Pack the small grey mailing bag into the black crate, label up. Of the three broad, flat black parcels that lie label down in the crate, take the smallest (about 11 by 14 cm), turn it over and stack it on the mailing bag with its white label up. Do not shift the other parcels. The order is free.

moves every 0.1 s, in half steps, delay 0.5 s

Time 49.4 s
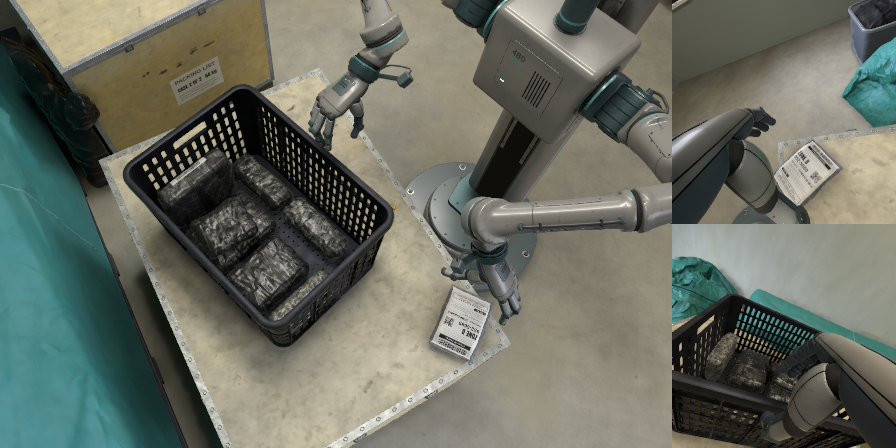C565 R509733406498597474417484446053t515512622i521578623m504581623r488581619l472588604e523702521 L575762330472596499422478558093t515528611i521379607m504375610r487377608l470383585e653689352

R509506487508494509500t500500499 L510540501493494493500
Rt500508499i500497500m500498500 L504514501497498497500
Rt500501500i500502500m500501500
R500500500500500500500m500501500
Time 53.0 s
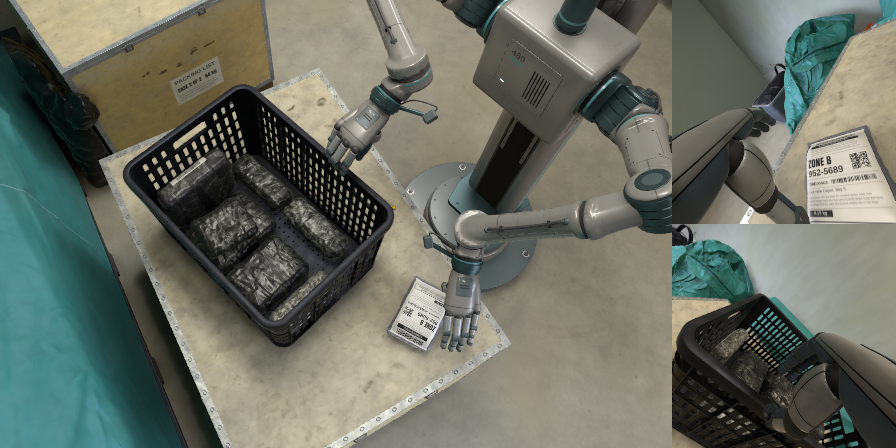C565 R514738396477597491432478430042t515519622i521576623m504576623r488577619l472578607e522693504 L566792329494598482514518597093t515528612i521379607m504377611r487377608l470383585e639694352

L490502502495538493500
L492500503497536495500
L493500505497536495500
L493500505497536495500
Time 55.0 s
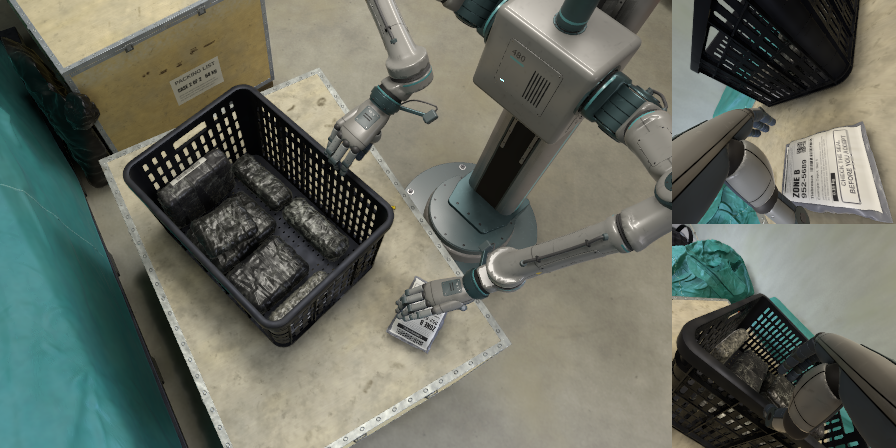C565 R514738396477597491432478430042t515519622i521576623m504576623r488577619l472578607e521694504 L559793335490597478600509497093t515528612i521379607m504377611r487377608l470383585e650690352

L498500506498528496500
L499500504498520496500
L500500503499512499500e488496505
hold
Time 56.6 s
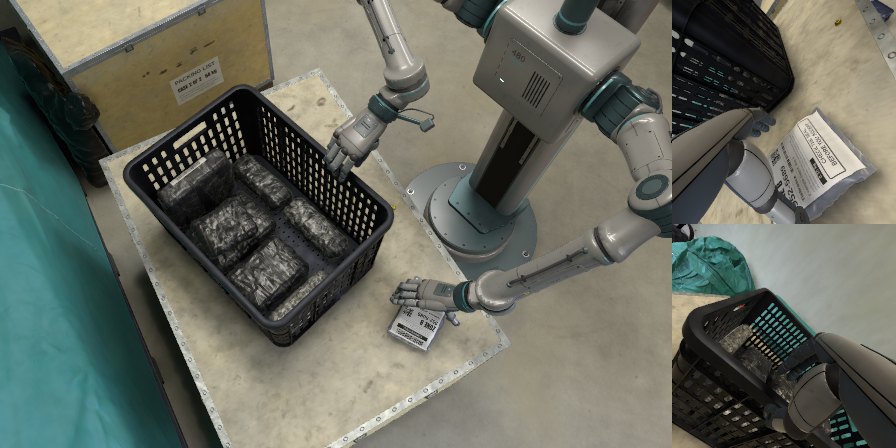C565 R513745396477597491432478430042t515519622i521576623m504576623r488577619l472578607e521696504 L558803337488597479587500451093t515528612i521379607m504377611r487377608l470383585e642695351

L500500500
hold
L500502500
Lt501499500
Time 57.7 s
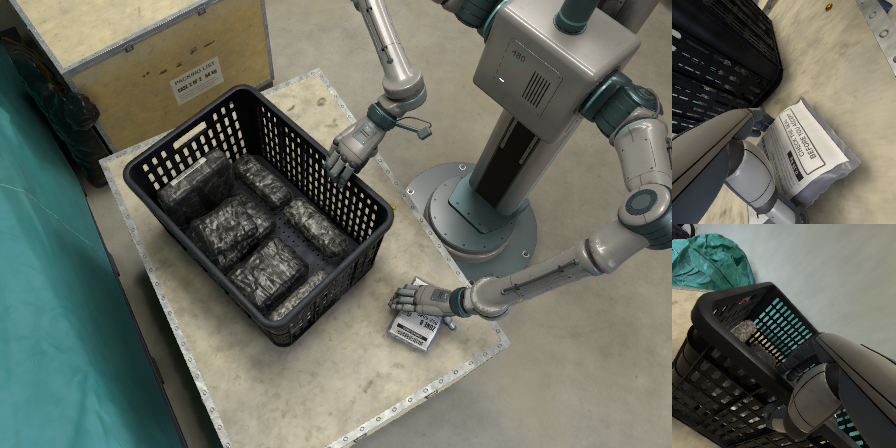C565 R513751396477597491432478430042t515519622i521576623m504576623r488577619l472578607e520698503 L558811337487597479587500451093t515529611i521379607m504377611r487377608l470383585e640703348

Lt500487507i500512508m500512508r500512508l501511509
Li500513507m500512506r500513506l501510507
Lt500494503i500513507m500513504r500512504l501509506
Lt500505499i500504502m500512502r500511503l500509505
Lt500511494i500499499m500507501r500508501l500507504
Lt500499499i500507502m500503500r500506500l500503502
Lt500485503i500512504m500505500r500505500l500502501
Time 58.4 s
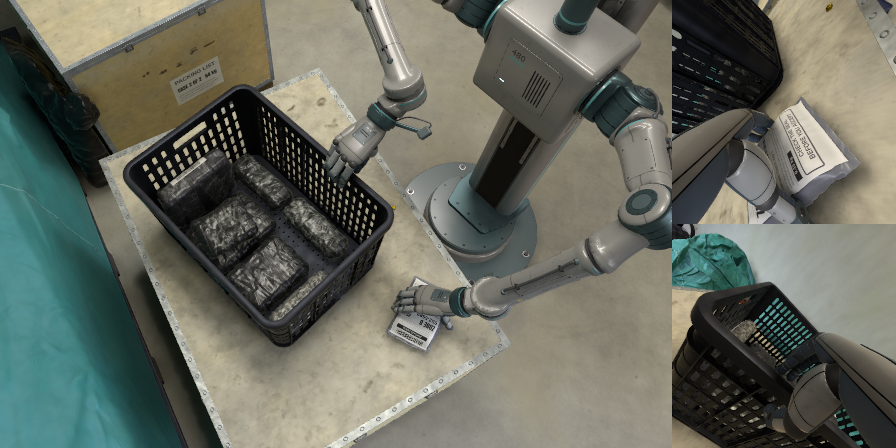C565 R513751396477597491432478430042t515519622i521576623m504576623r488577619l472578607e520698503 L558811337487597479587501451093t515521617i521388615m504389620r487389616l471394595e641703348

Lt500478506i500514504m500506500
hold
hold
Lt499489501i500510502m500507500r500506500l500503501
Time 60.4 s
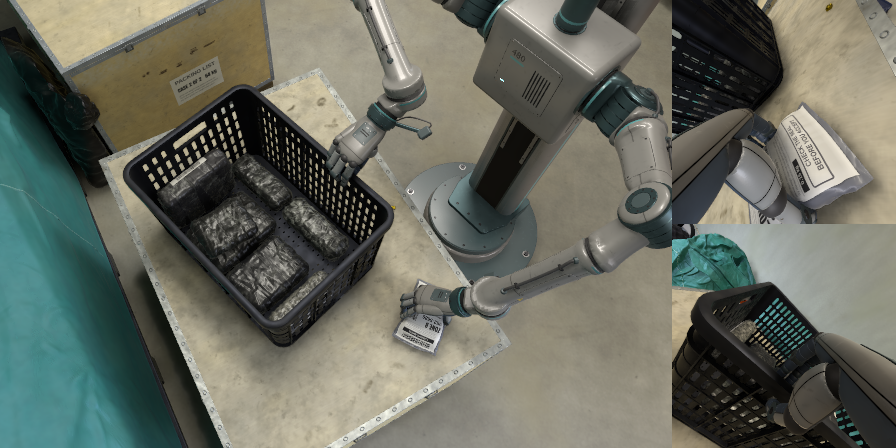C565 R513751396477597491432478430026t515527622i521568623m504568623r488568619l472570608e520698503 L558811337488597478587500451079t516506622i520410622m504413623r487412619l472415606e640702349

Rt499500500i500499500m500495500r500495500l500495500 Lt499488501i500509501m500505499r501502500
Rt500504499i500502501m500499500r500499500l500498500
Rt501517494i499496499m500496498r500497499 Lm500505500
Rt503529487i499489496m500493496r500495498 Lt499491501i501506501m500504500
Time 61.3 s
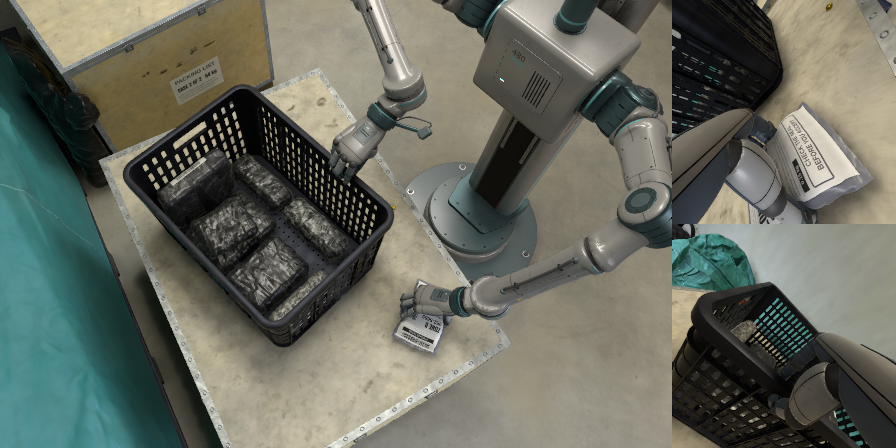C565 R513751396477597491432478430012t515533622i521560622m504559623r487560620l472558608e520698503 L558811337488597478587500451081t517507622i520410622m504413623r488411619l473415606e640702349

L493424502t499479501i500513501m500507499r500503500
L489416504503500500500t499481501i500511501
L486408504t498488501i500507501m500505500
L482404505t498492501i501505501m500504500l500502501
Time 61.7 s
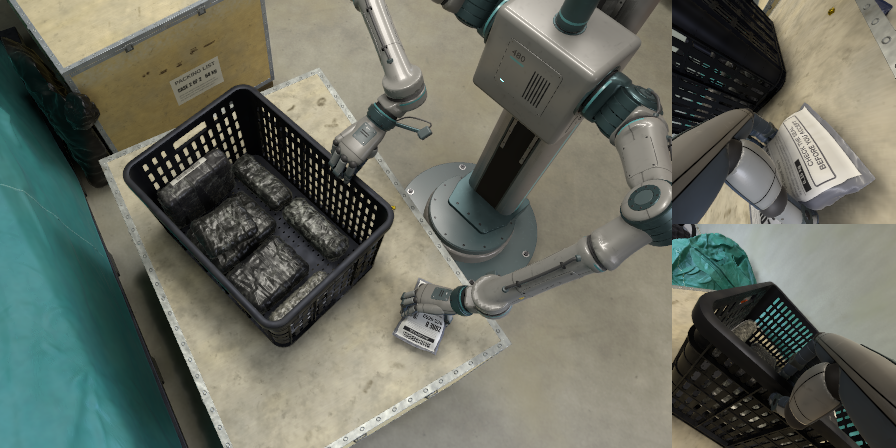C565 R513751396477597491432478430010t515534622i520559622m505558623r488559620l472557608e520698503 L558807337488597478587500451084t517509622i521408622m504413623r488410619l473415606e641700349

L481400507501502499500t498494501i501505501m500503500
L479402506503502500500t498495500i501505501e494446543
L478400504503502500500t497493501i500506501
L478402507t498489501i500508501m500505500
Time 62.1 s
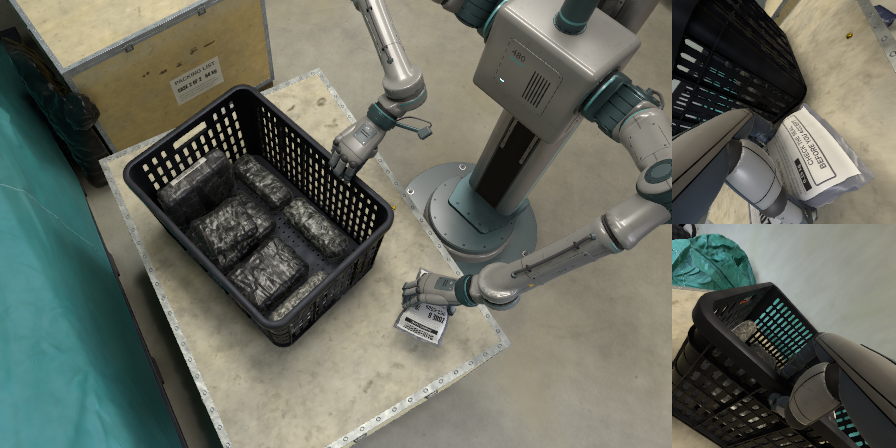C565 R513751396477597491433478429010t515534622i520559622m505558623r488559620l472556607e520698503 L556790337487597479587501451077t518504622i520411623m504414623r488411619l473415606e642688354

R506500500 L475402507503500500500
R523500501 L472404507t498487501
R544500504m500488494r500493497l501500500e501496493 L466404508t498489501i500507501
R560500508e502494489 L461406511500502500500t497491501i500506501m500503500
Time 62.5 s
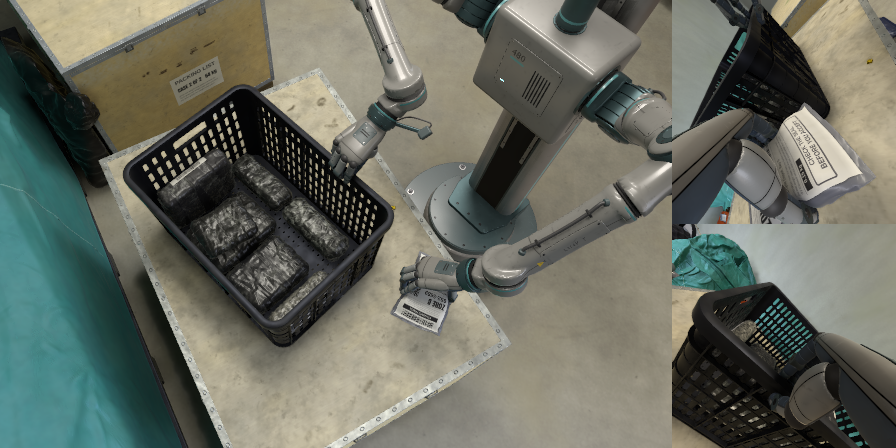C565 R513751396477597491433478429010t515534622i520559622m505558623r488559620l472556607e520698503 L552768339487597481587501450080t518507622i521409622m504414623r488411619l473416606e642676363

R561500509500502500500e503488484 L451416516t497493501i500505501
R560500508 L433434518497500500500t497492501i500506501
R556500507 L426456520494500500500t498489501m500504499
R550500507 L436472518t498487501i500508501m500505499
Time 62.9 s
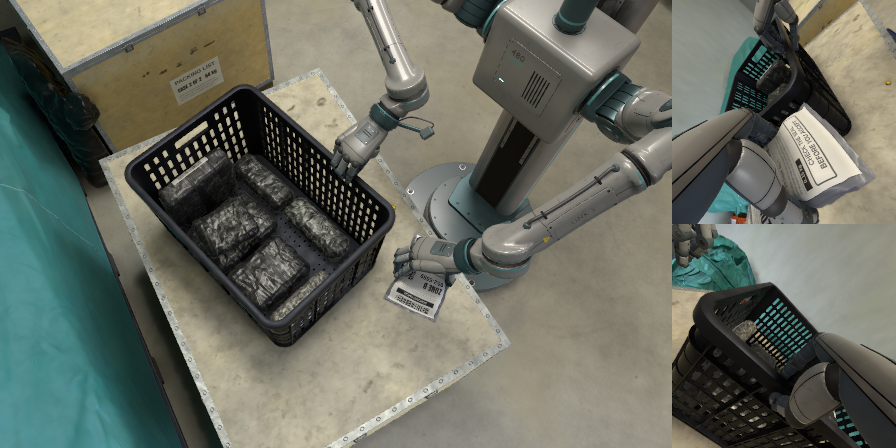C565 R516751396477597491433478430010t515535622i520560622m505559624r488560620l472556607e520697503 L546747341487598482587502450079t518506622i521410623m504414623r488411619l473416606e642667371

R542500507 L457482513497500500500
L482492505
L496498502499500501500t498489501i501507501m500504500
Lt498490501i501506501
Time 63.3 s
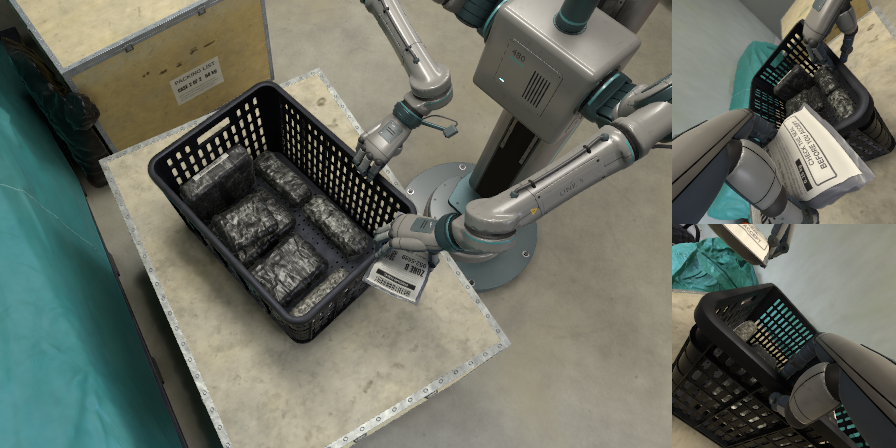C565 R528751398477597492432478430010t515535622i520560622m504559624r487560620l472556607e520695500 L534730345488597481586501449081t517508622i520410623m504414623r487411619l473416606e634665377

Lt498491501m500503500
L503498500
L503498500
L504498498t498490501
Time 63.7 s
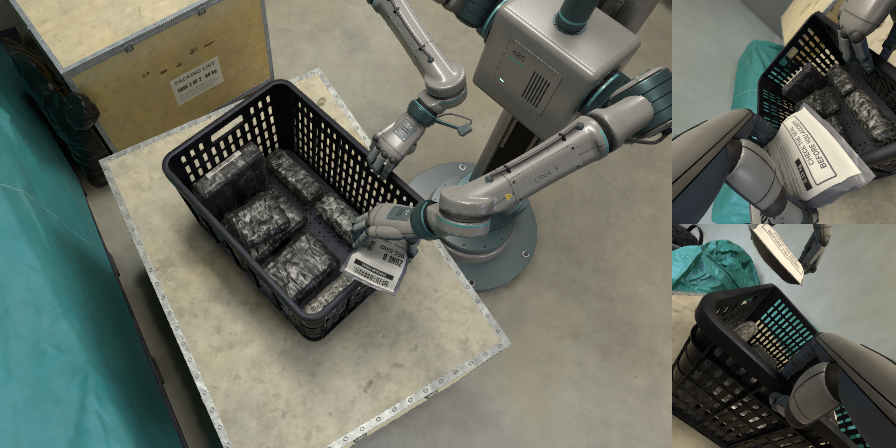C565 R533751399477597492432478430010t515535622i520560622m504559624r487560620l472556607e521692497 L526727347488597479586500449079t518506622i520410623m504415623r487411619l473416606e626667380

hold
L503498500i500507501
Rt504529485i500485495m501487493l499500500
hold
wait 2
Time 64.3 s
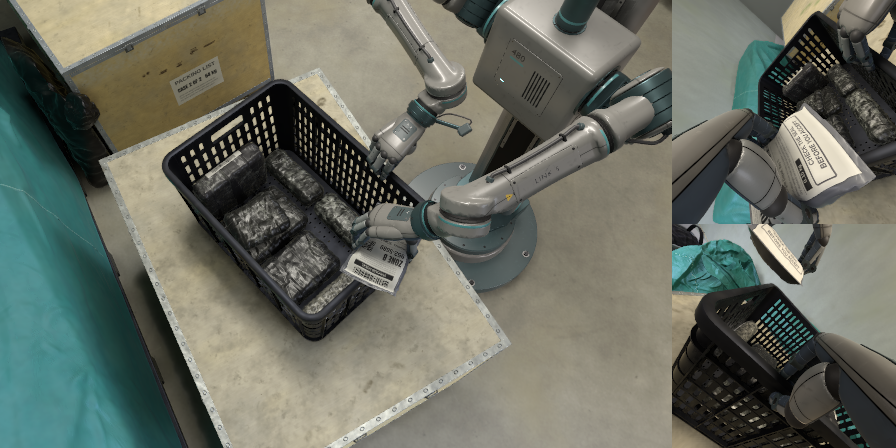C565 R533751399477597492432478430010t515535622i520560622m504559624r487560620l472556607e521692497 L526727347487597479586500449080t518507622i521410623m504414623r487411619l473416606e627667380

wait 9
Rt504529486l501501500
hold
hold
hold
hold
hold
hold
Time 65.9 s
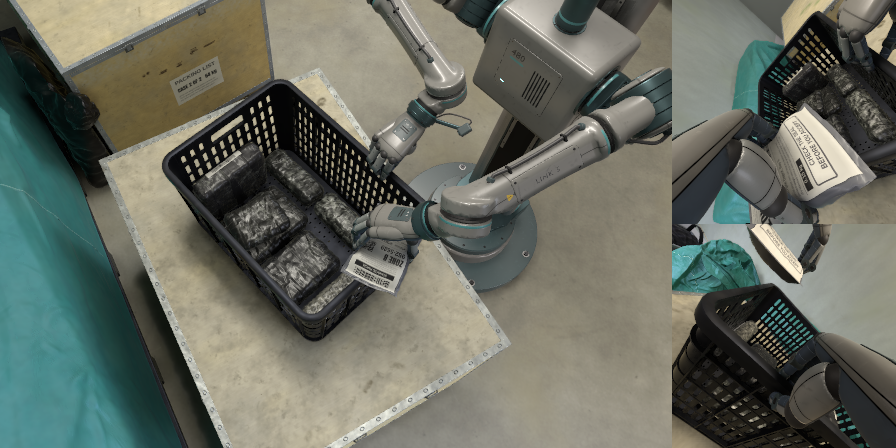C565 R533751399477597492432478430010t515535622i521560622m505559623r487560620l473557607e521692497 L526727347487597479586500449080t518507622i520410623m504414623r487411619l473416606e627667380

hold
hold
hold
hold
hold
Ri499486496m500486493r502492497
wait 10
Rt504529486i500485495m501487493l499500500
hold
hold
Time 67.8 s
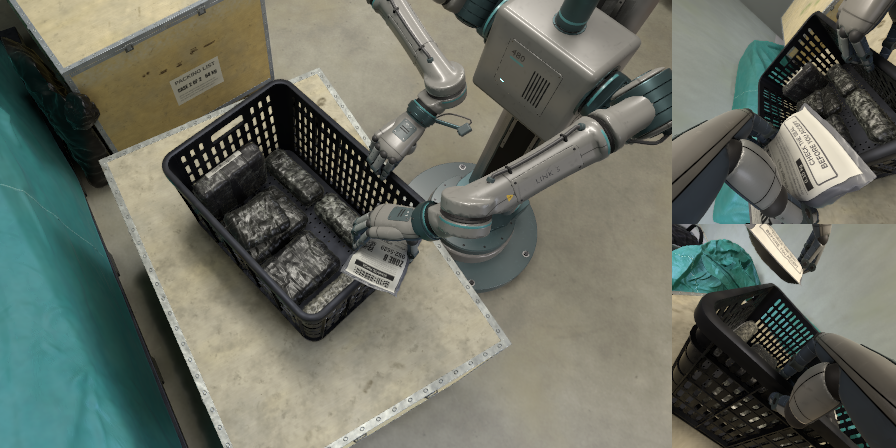C565 R533751399477597492432478430010t515535622i521560622m504559623r488560619l472556607e521693497 L526727347487597479586500449080t518507622i520410623m504414623r487411619l473416606e627667380

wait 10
Rt502523489i498486496m500487495r500494498l501500500
Rt502519492i499494498m500492496
Rt498501502i500519501m500508501r500501500l499503500
Rt501465504i501545495m499540499r499524501l494518501
Rt500437490i502565479m499562486r498553493l492540494
Rt499439484i500552475m501558481r500559485l494555479
Rt498461482i499527482m502533484r501547480l500549470
R501500501t500483486i499507493l503529476
Rt501493493i499502497m500507494r501511492l503510489
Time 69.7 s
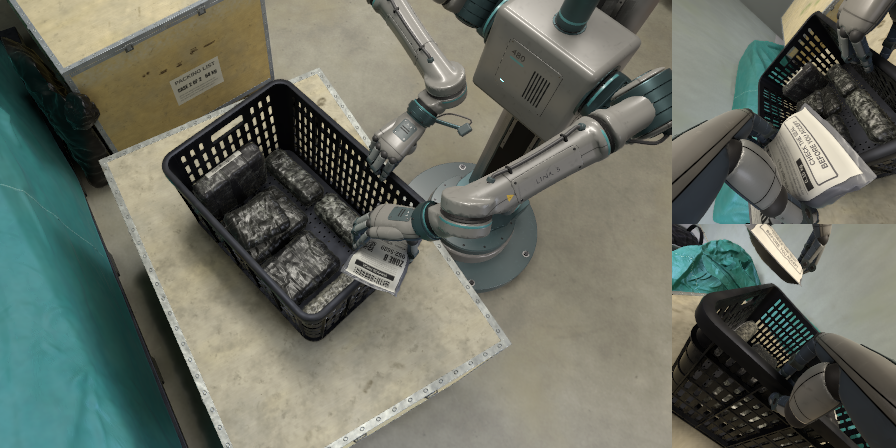C565 R534751399477597492432478430018t515534623i521569624m503563624r487562620l472558608e521693497 L526727347487597479586500449080t518507622i520410623m504414623r487411619l473416606e627667380

Rr500504496l502504495
Rm500503497r500502498
hold
hold
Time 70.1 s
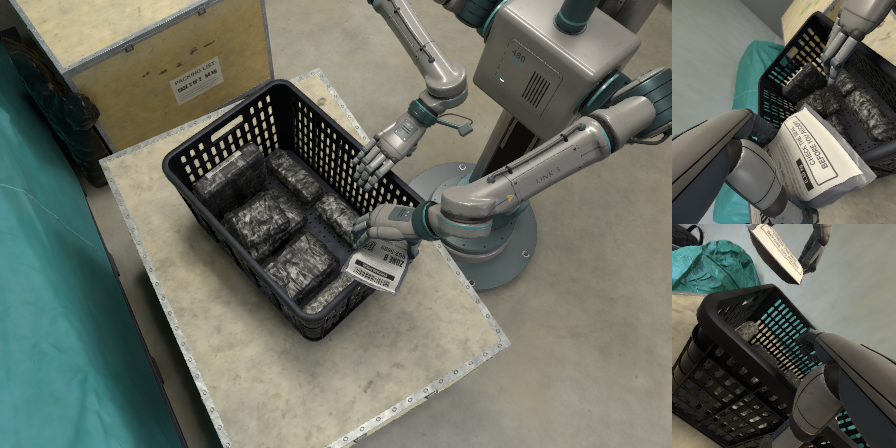C565 R534751399477597491432478430093t514468610i522629601m504627607r487626605l466617585e521692497 L526727347487597479586500449080t518507622i520410623m504414623r487411619l473416606e627667380

hold
hold
R500496500t500501500i500499501m500499501r500499501l500499502
R500472500t500504503i500496505m500495505r500495505l501496505
R499444499l501496505
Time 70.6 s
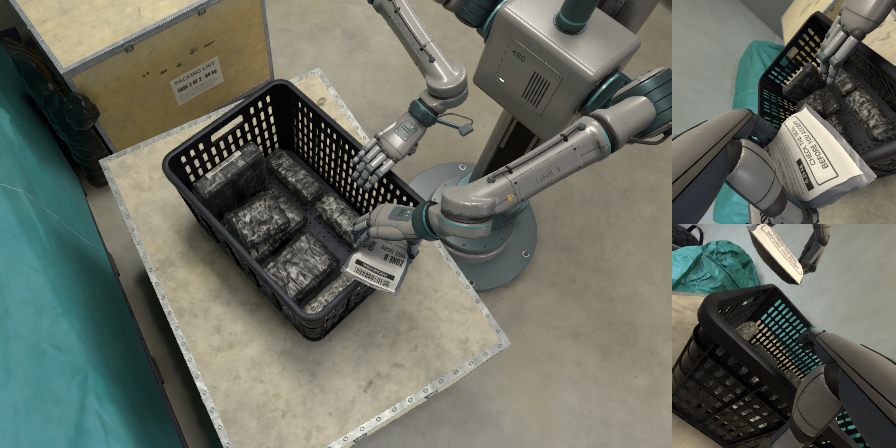C565 R534751399477597491432477430093t515463605i521630599m504632603r488632599l468624577e521692497 L526727347487597479586500449080t518507622i520410623m504414623r487411619l473416606e627667380

R485426490496496504500t500505503i500496504m500495504r500495505l501497504
R468424479492492512500t500500499i500499501m500499500r500496503l501498503e505494518
R446448468491486519500t500505503i500496502m500498501e497510513
R428474458489482525500t500503502i500497502m500498502
R421488454486480528500t500506504i500497502m500499501
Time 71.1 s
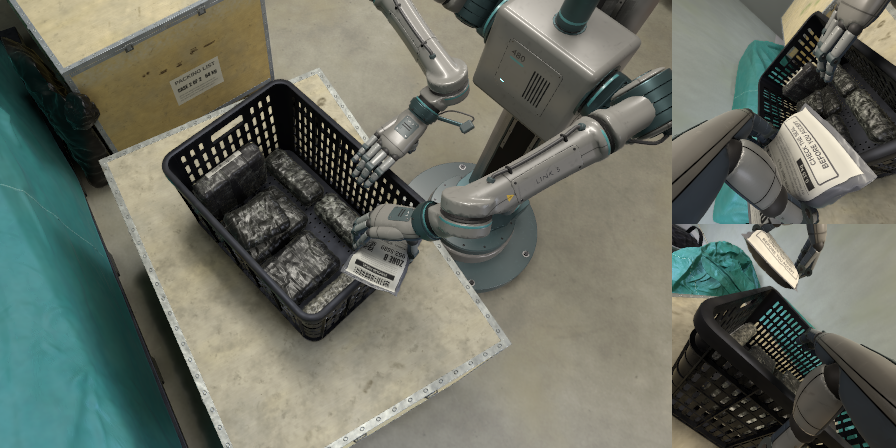C565 R534747399477597491432477430093t515465607i521628602m504629606r488630602l469621580e522691498 L526727347487597479586500449080t518507622i520410623m504414623r487411619l473416606e627667380

R421492454485480526500t500501500m500499502
R422494455485480526500t500505503i500499501m500499500
R421498457486478528500t500498499i501500500m500499501e486540501
R418508460490476526500t500498499e485544505
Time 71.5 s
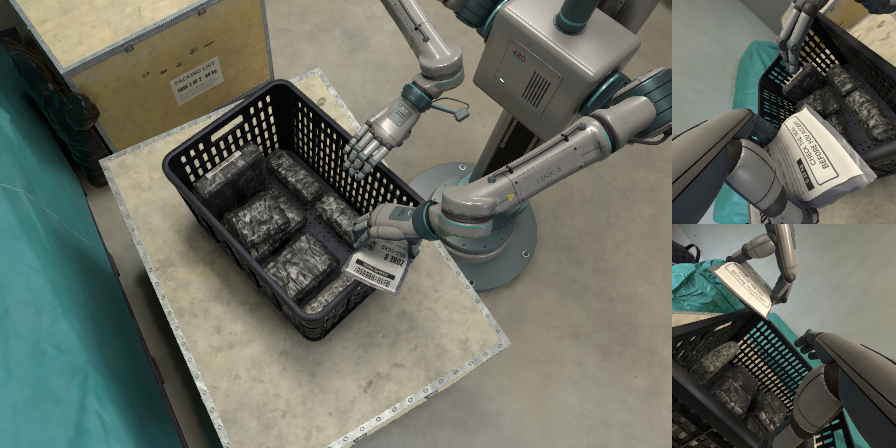C565 R525734393468593484441467427093t515469609i521624605m504626608r488625606l470619584e523690501 L526727347487597479586500449080t518507622i520410623m504414623r487411619l473416606e627667380

R416518465496472523500i500501500e488540505
R419528477501470520500e490536505
R424540486505470515500
R433550494511468512500
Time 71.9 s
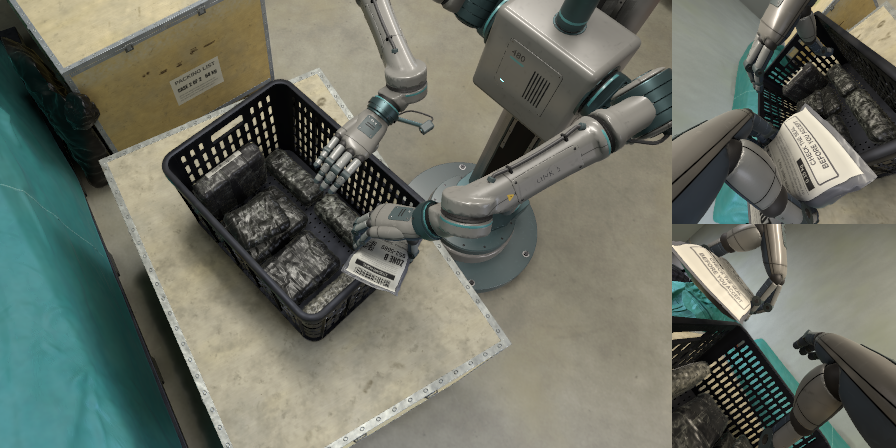C565 R507731382454583469461449423093t515473612i521622606m504624610r488625606l470618584e520696502 L526727347487597479586500449080t518507622i520410623m504414623r487411619l473416606e627667380

R441556501516468509500
R452556506520472504500
R462554509520476502500
R464554516520478502500e535418430
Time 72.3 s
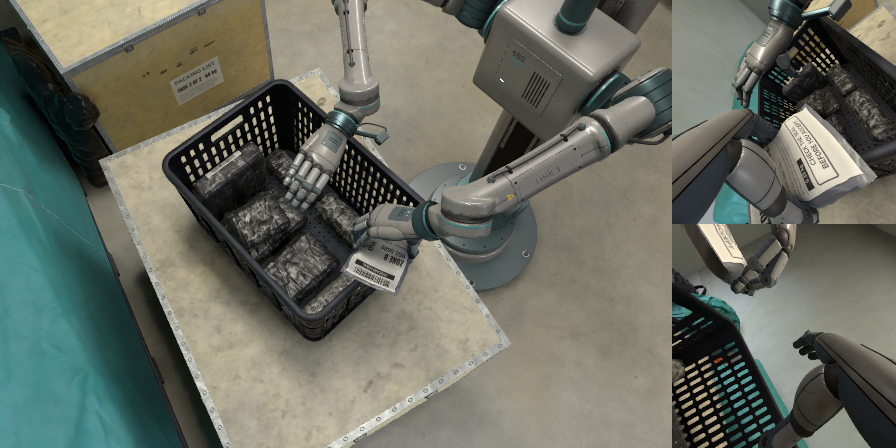C565 R489735375449575457486444418093t515471610i521623606m504624610r488625606l470618584e518704503 L526727347487597479586500449080t518507622i520410623m504414623r487411619l473416606e627667380

R464558522524478500500e535440419
R465564525527476500500e526472419
R468566527528476498500e515502428
R469568526530478500500
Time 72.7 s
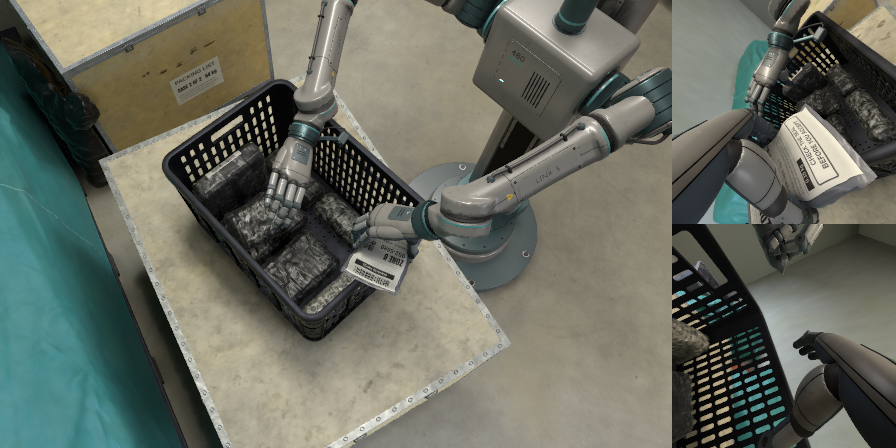C565 R477748375455578456508455411093t515471610i521623606m504624610r488625606l470618584e519700499 L526727347487597479586500449080t518507622i520410623m504414623r487411619l473416606e627667380

R470568524530478500500
R470568524528478498500
R470566524528478498500
R476556521524482500500
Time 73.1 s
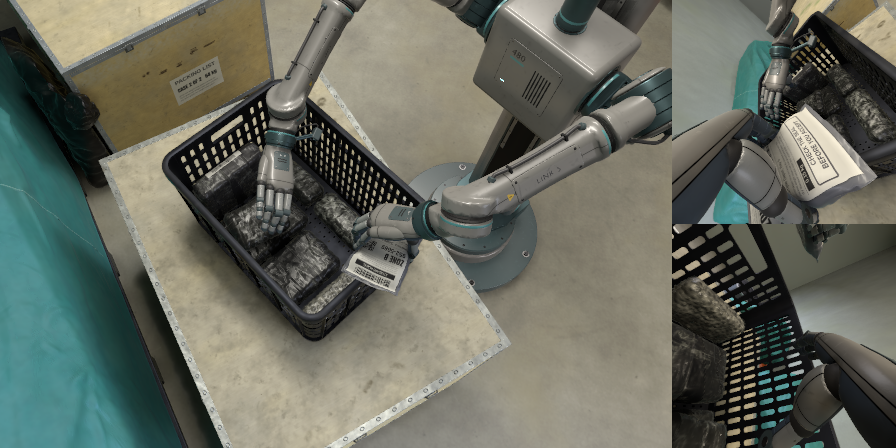C565 R469761380461585463525471407093t515471610i521623606m504624610r488625606l470618584e525687483 L526727347487597479586500449080t518507622i520410623m504414623r487411619l473416606e627667380

R481542515518486500500
R489522509510492501500
hold
hold
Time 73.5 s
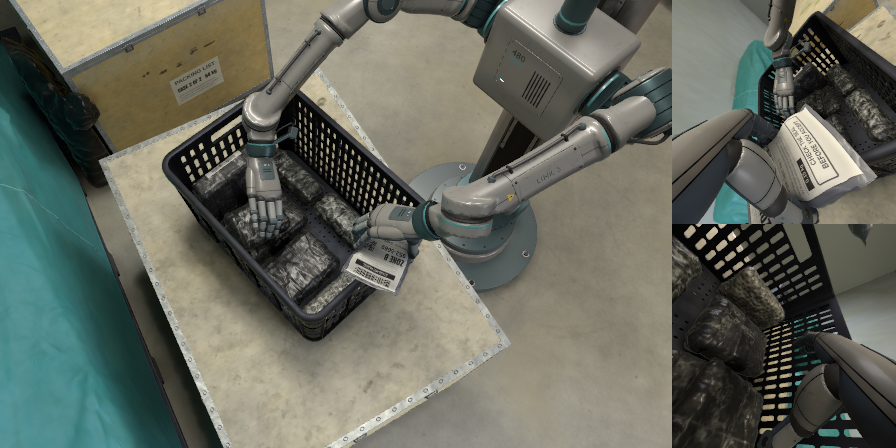C565 R463775386468592477540491409093t515471610i521623606m504624610r488625606l470618584e525696470 L526727347487597479586500449080t518507622i520410623m504414623r487411619l473416606e627667380

R500498500500500500500
hold
hold
hold
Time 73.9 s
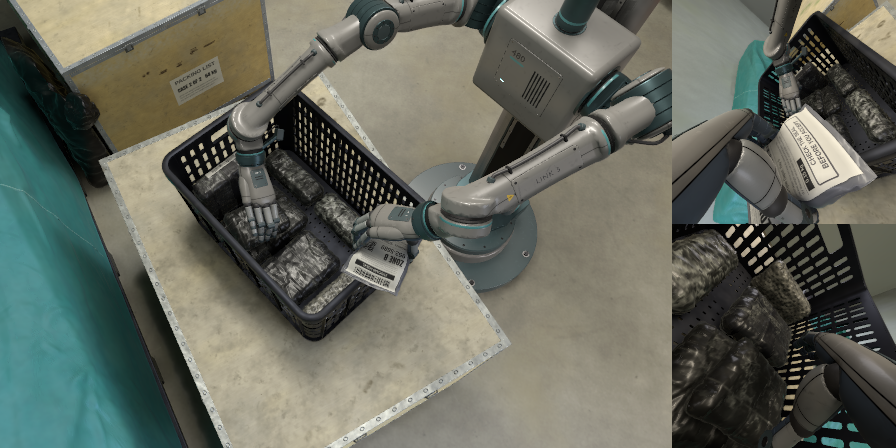C565 R460783389470594484549501413093t515471610i521623606m504624610r488625606l470618584e524708464 L526727347487597479586500449080t518507622i520410623m504414623r487411619l473416606e627667380

hold
hold
hold
hold
hold
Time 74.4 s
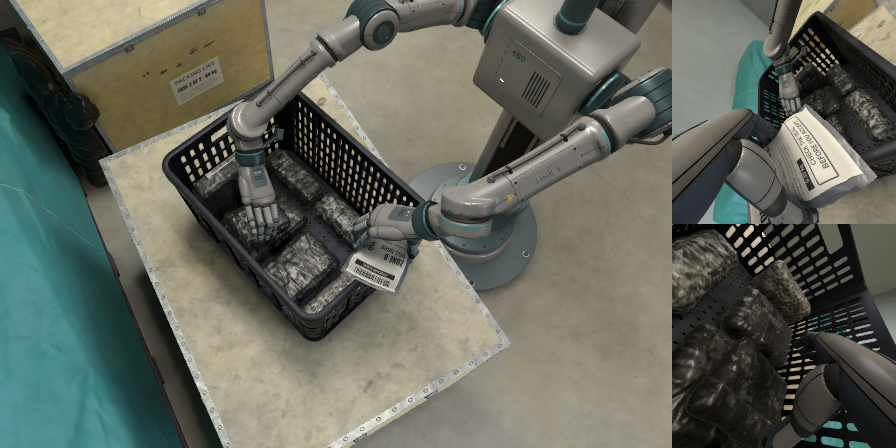C565 R460783389470594485549501413093t515471610i521623606m504624610r488625606l470618584e524708464 L526727347487597479586500449080t518507622i520410623m504414623r487411619l473416606e627667380

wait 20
R500514500
R500530500
R500538500
R500536500
R500534500
R501534499
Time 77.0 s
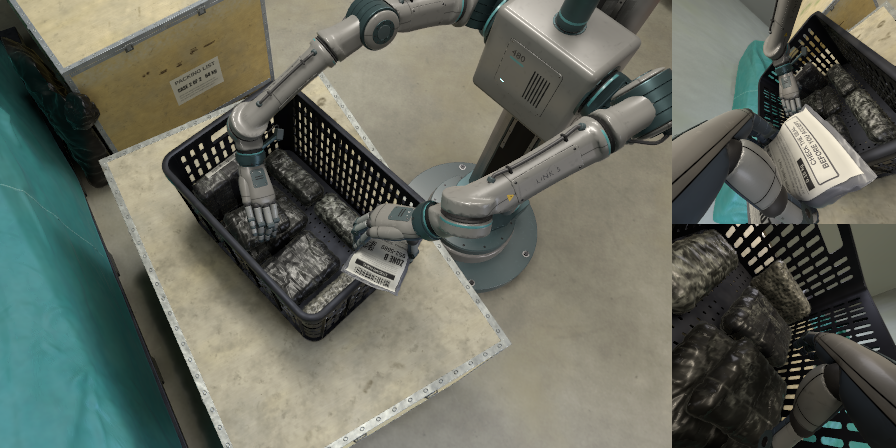C565 R460783389469594484549501413093t515471610i521623606m504624610r488625606l470618584e524708464 L526727347487597479586500449080t518507622i520410623m504414623r487411619l473416606e627667380

R501532499
R500530500
R500518500
R500506500
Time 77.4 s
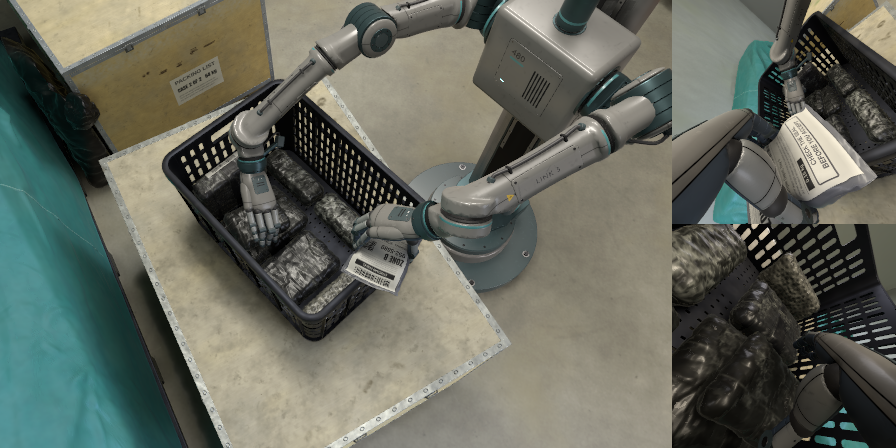C565 R460791389470594485549501413093t515471610i521623606m504624610r488625606l470618584e523713463 L526727347487597479586500449080t518507622i520410623m504414623r487411619l473416606e627667380

hold
hold
Rt501501500
hold
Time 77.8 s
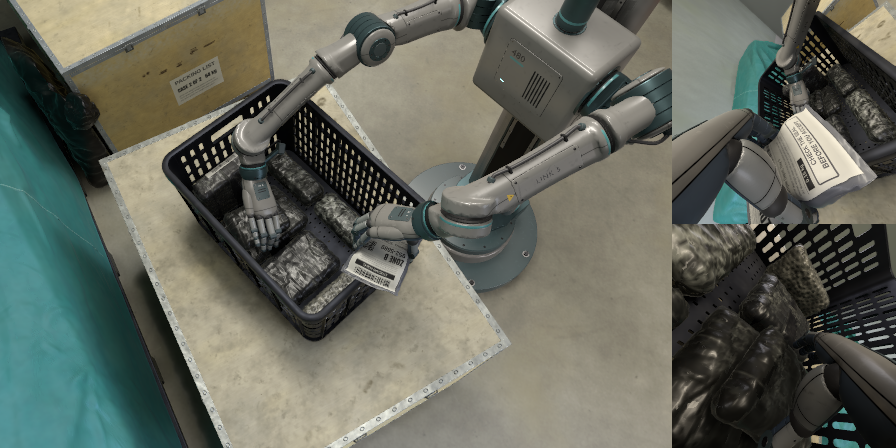C565 R460798389470594485549501413093t515470610i521623606m504624610r488625606l470618584e523719462 L526727347487597479586500449080t518507622i520410623m504414623r487411619l473416606e627667380

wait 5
Rt501500502i500493505m500494504r500495504l502495506
Rt501507508i500487510m500488509r500489508l502489510
Rt500512508i500487509r500489508l501489510
Rt500512506i500486508m500489508r500489507l500489509
Ri500484506m500488505r500490506l500490507
Rt500507502i500485506m500487504r500490505l501489507
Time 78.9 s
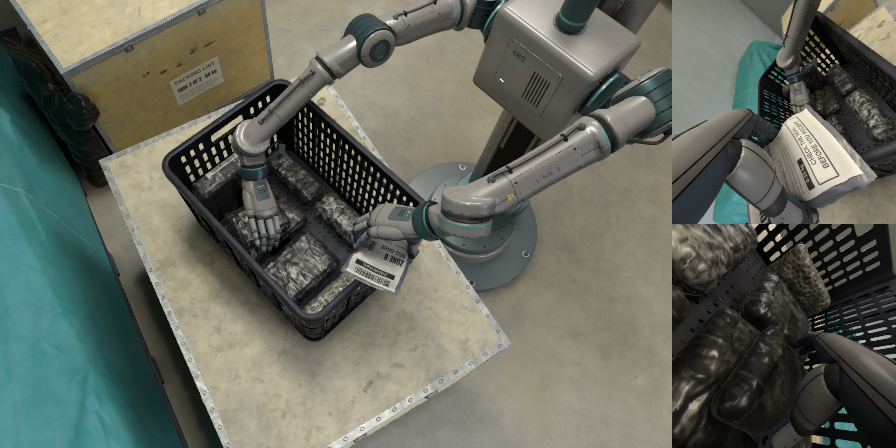C565 R460798389470594484549501413093t515471610i521623606m504624610r488625606l470618584e523720462 L526727347487597479586500449080t518507622i520410623m504414623r487411619l473416606e627667380

Rt500506502i500499501m500488502r500490503l501491505
Rt500499500m500494500r500490501l500497502
Rt500495497m500495500r500495500l500497501
Rm500495500r500495500
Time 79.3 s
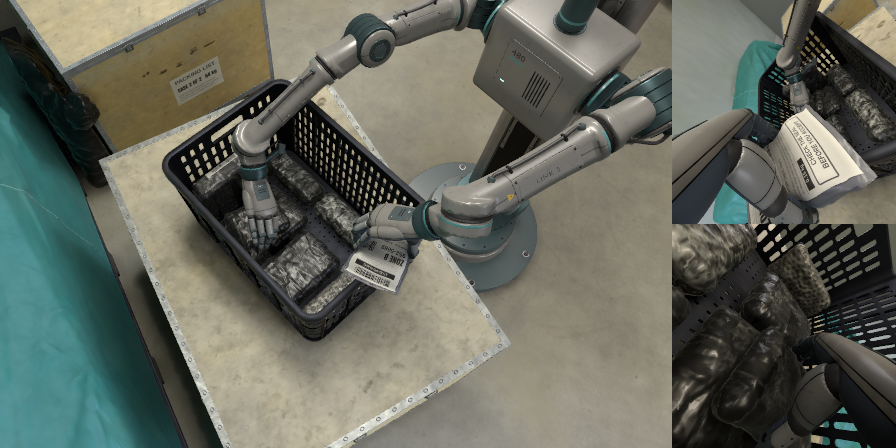C565 R460798389470594484549501413093t515478617i521611616m504612619r488613615l471606595e523720462 L526727347487597479586500449080t518507622i520410623m504414623r487411619l473416606e627667380

Rm500494500r500494500
Rt499504500i500496501m500499500r500497500l500502499
Rt499511504i500493503m500498501
Rt499517506i500491503m500496501
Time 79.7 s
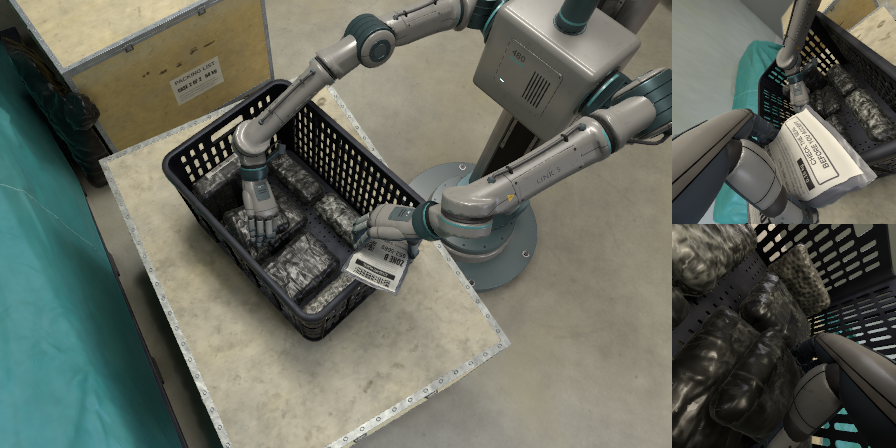C565 R460798389470594484549501413093t515481618i521607618m504601623r488602619l472595602e523720462 L526727347487597479586500449080t518507622i520410623m504414623r487411619l473416606e627667380

Rt500519506i500490503m500493501
Rr500497501
Rt499515502i500488503m501490500r500493501l500496502
Rt498515502
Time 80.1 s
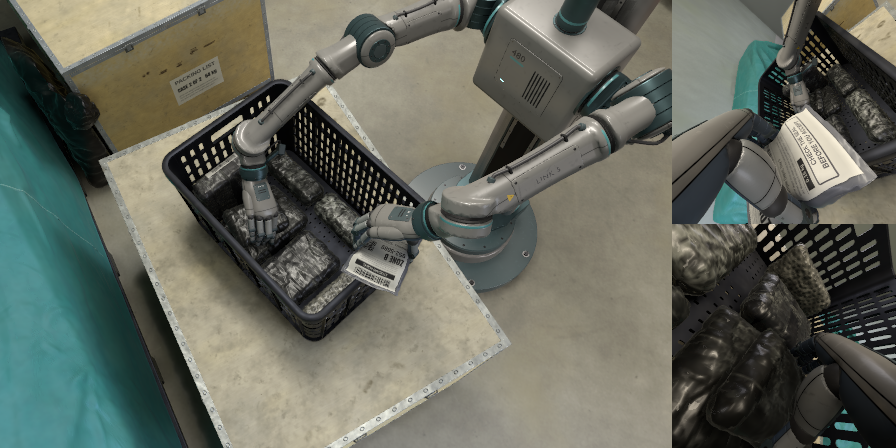C565 R460798389470594484549501413093t516477615i521606618m504598622r487598619l472594602e523720462 L526727347487597479586500449080t518507622i520410623m504414623r487411619l473416606e627667380

Rr500493501
Rt499518503i500488503m500488500r500491501l500496502
Rr500491501
Rt499519503i500489502m500489500r500496501l500497501
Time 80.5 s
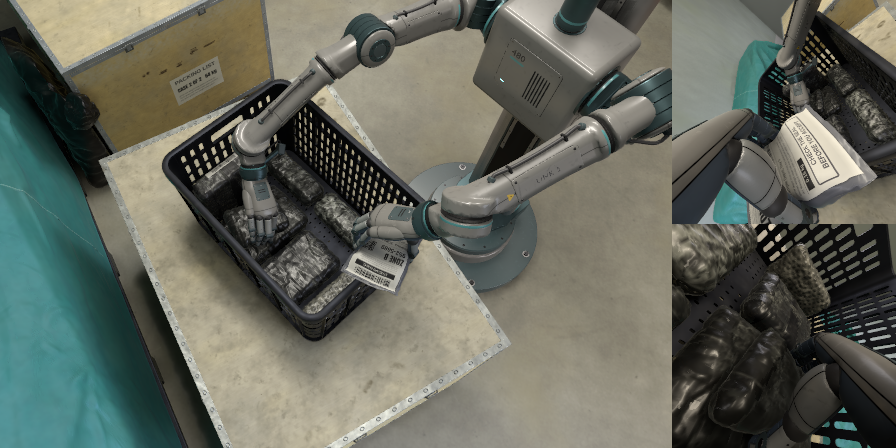C565 R460798389470594484549501413093t517489621i521601620m504598623r487599619l472596601e523720462 L526727347487597479586500449080t518507622i520410623m504414623r487411619l473416606e627667380

R500498500i500490502m500490500r500497500
R500478500
R501454501
R501432501497500500500r501496501
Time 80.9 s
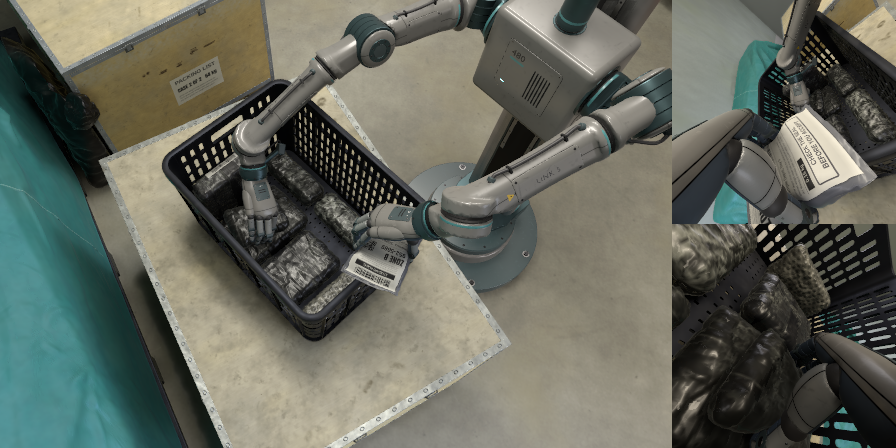C565 R460798389470594484549501413091t516491622i521597621m504595623r487596619l472591603e523720462 L526727347487597479586500449080t518507622i520410623m504414623r487411619l473416606e627667380

R504422504493500499500t500521503l500499500
R512416508484498497500
R519410514476498494500r500498500e497426551 L497500503
R525408517470498492500r500499500 L481508518
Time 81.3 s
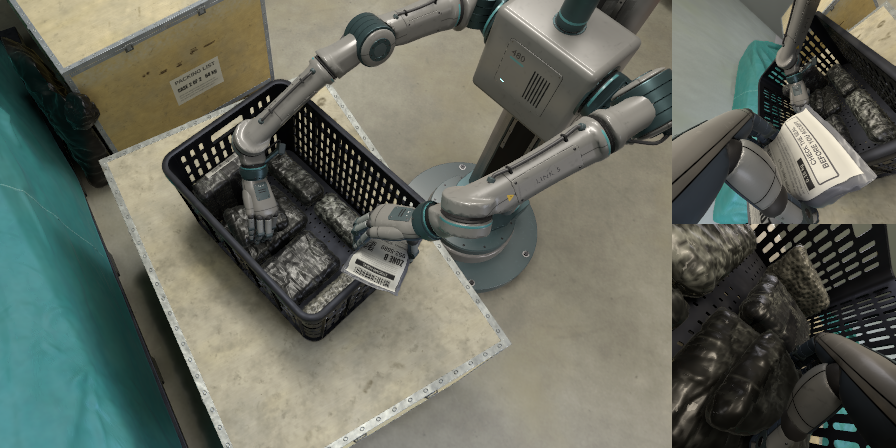C565 R460796389470594485549501413088t516490622i521593622m503592623r487594619l472588604e523718462 L526727347487597479586500449080t518507622i520410623m504414623r487411619l473416606e627667380

R527410518465496491500 L461518538497498500500
R527412518464496492500r500498500 L442532550
R525414520464496492500 L430542558e442518529
R525416520464496489500 L432558552
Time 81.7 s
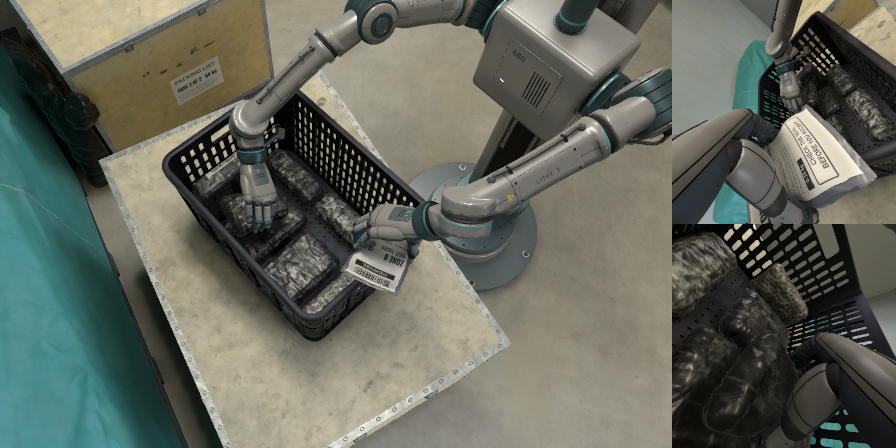C565 R461781390470593479549496413087t516489622i521592622m503591623r488593620l472587605e523705468 L526727347487597479586500449080t518507622i520410623m504414623r487411619l473416606e627667380

R524418521464498489500r500498500 L437570543
R524424521465498491500i500492501r500497500 L443582535499500501500
R523428523464498492500 L446586527
R518434524464500492500m501492499e502514561 L450592520
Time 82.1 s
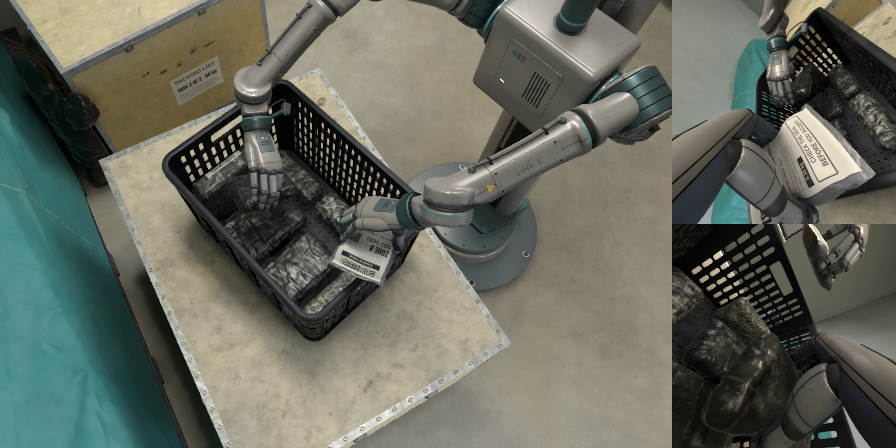C565 R467760393476586456550472418087t516490622i521592622m503591623r488594620l472587604e523692484 L518732354487597478586500450080t518507622i520410623m504414623r487411619l473416606e621668383

R517440526465500491500t499522502i499491501m501491499r500497500l500499501e503518556 L454594516500502500500
R517444526464500489500e502526555 L457596513
R516448527464502489500t499522502m500491499r500497500 L457594513
R514454529465502491500t499522502i500491501m500491499r500497500l500498500 L462592512
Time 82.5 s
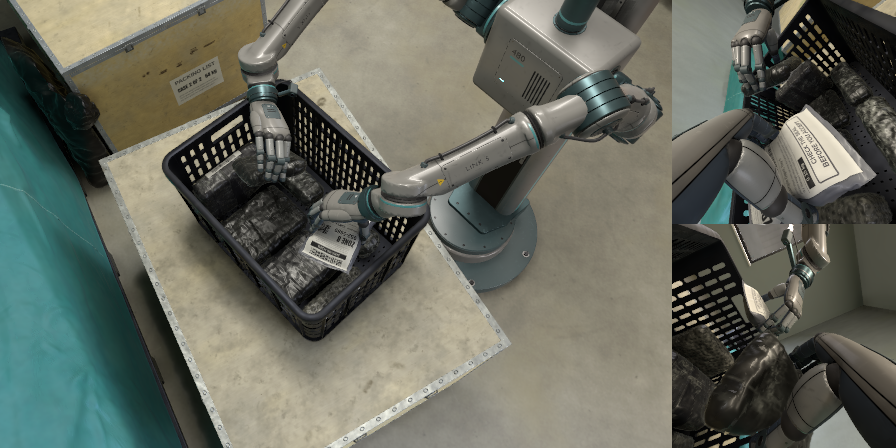C565 R473742396482573434548448430087t516490622i521592622m503591623r488593619l472587604e523690501 L504747364488597478586499450080t518507622i520410623m504414623r487411619l473416606e608677386

R513456530465502491500t499522502r500496500 L468586509
R512460529467502489500i500491501 L480568504500502500500
R512462526467502489500 L493552502
R511468523473502492500r500496501 L499542499
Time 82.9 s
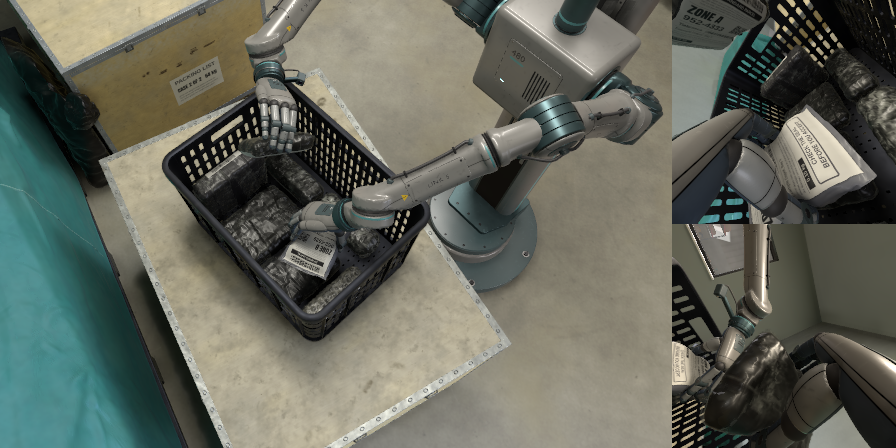C565 R477728401486553416544428447085t516491622i521591622m504589623r488592619l472587605e523694515 L494767368488597478586499449080t518507622i520410623m504414623r487411619l473416606e597693386

R508476518480502496500 L500536500
R503488508 L501522499
Rr500498500
R500498500499500499500
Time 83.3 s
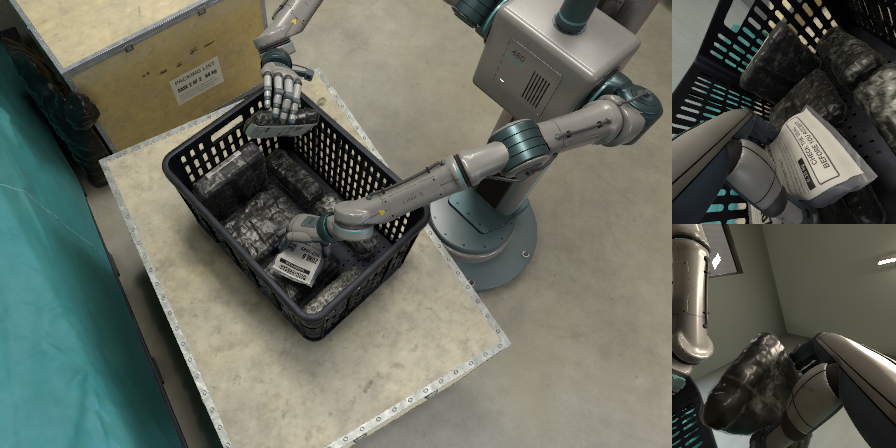C565 R479717407487531406537413467083t516492622i521591622m504589623r488591619l472585605e524702525 L486786371488597479585499448080t518507622i520410623m504414623r487411619l473416606e590712387

L500500500
hold
hold
hold
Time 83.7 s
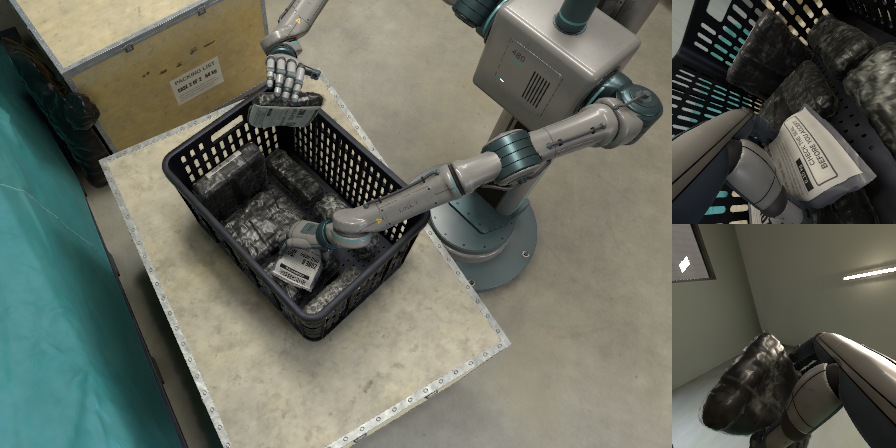C565 R481712411487516402533408480083t517492622i521591622m504589623r487590620l472585605e525707529 L486793371487597479585500448080t518507622i520410623m504414623r487411619l473416606e589718387

hold
hold
hold
hold
